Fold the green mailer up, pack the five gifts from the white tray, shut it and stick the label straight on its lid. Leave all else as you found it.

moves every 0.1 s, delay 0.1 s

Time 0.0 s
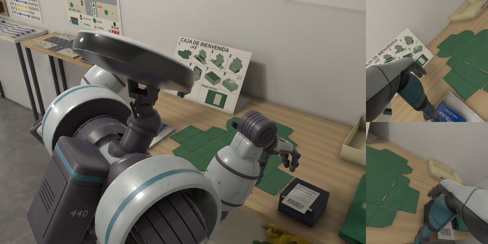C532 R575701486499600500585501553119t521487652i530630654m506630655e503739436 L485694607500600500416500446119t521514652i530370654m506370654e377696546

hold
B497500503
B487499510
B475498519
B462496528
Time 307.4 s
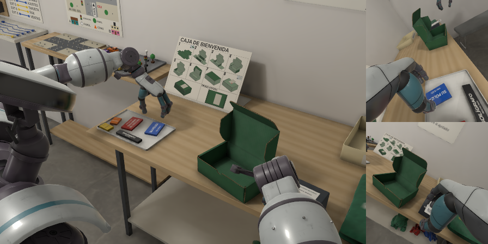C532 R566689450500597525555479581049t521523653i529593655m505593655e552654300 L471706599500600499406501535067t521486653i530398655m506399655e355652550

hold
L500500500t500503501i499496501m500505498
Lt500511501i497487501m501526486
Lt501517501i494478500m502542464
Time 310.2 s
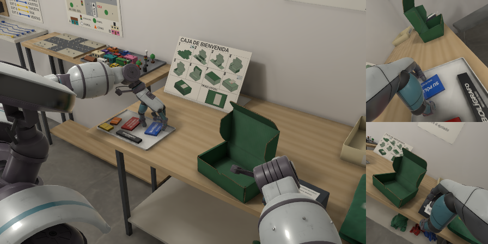C532 R566689450500597525555479581049t521523653i529593655m505593655e552654300 L470724599500600500406500535043t521486652i521402651m508445591e356658549

Lt500492502i501508498
L500506500t501487500i501509498m500500496e498498499
L501509500t501489499i501505498m500500496
L501511499t501488499i501505498m500500496
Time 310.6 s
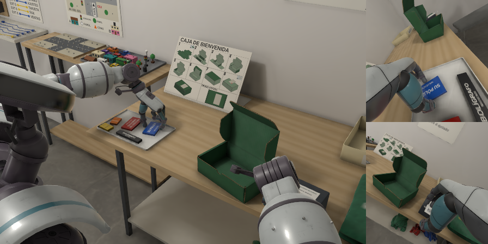C532 R566689450500597525555479581049t521523653i529593655m505593655e552654300 L469724599499600501406499535036t521483653i523409649m509445587e356657550

L501513499t501487499i501505499m500500496
L501513500t501489499i500503499m500500496
L501514500t501494500i499498500m500500496
Lt501498500i499494500m500500499
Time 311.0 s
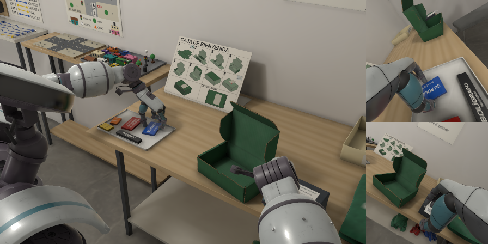C532 R566689449500597525555479581049t521523653i529593655m505593655e552654300 L470724599498600501406498535036t521484653i523410648m509445582e356657550

Lm500500502
L500514500m500500504
Lt501495500i500501500
Lt501494500
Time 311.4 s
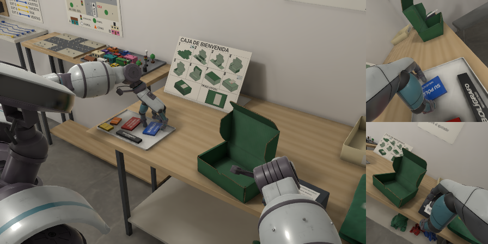C532 R566689449500597525555479581049t521523653i529593655m505593655e552654300 L470724599497600501406497535040t521485652i522405648m509445585e357657550

Lt501493500i500503500
Lt501492500i500503499m500500499
L500512500t501493500i500501500
L500510500t498496499i499497501m500500503
L500507500t502500499i499492503m500500507
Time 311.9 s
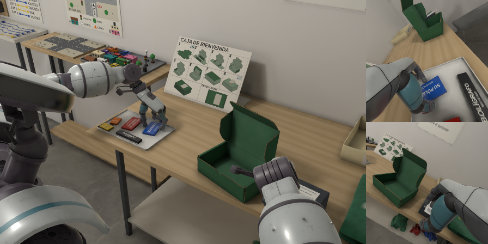C532 R566689449500597525555479581049t521523653i529593655m505593655e552654300 L470724599497600501406497535038t521485652i523408648m509445584e357657550

L500505500t504502498i499491502m500500507
L500496500t501501498m500500505
L499482500i499493501
L500465500t497500500
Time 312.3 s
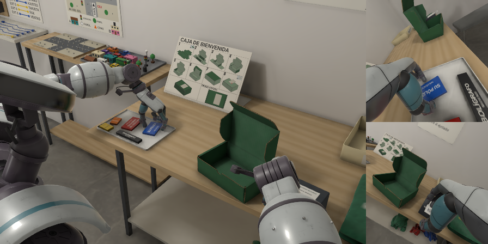C532 R566689450500597525555479581049t521523653i529593655m505593655e552654300 L470723599499600500406499535044t523486650i521399651m509445592e355656550

L500454500i500499500m500500501e496484501
L500460500i500501500e497484501
L500478501
L500495500
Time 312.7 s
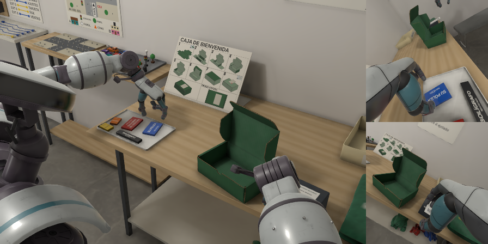C532 R566689450500597525555479581049t521523653i529593655m505593655e552654300 L470707599500600500406500535044t520486650i521398651m509446593e354651550

hold
hold
hold
hold
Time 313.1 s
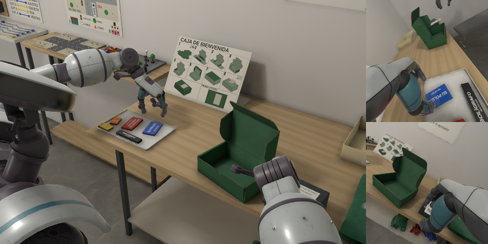C532 R566689450500597525555479581049t521523653i529593655m505593655e552654300 L470707599500600500406500535044t520486650i521398651m509446593e354651550

L501500499
hold
hold
hold
